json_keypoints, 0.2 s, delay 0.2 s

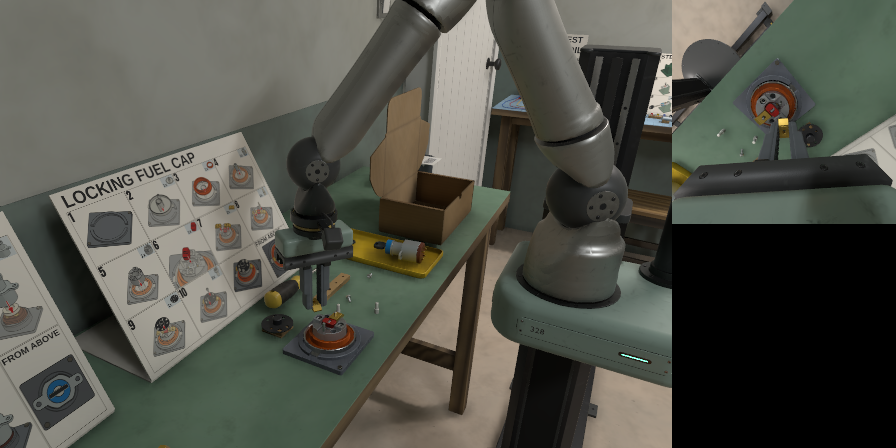R 302 -343 878, 0 0 -100, 80 -60 0, 13. Base. Camera 915 37 1327, -80 -44 -40, -49 87 1
{"arm": {"points": [301.2, -342.7, 998.3, 288.4, -332.6, 878.3, 315.1, -352.4, 878.4]}, "base": [0.0, 0.0, 0.000]}

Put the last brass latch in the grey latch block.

{"arm": {"points": [313.0, -326.7, 999.5, 309.6, -317.5, 879.5, 317.4, -336.2, 879.5]}, "base": [0.1, 0.0, 0.000]}
